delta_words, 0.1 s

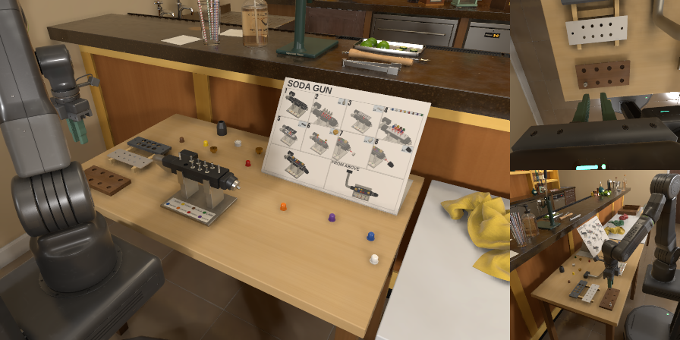R -514 487 950, 1 100 -1, 85 -1 -52, 19. Base. Camera 1416, -1 54 84, 100 2 0

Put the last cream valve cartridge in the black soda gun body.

R left 24 down 40 away 8 tipaway 0 B500500500
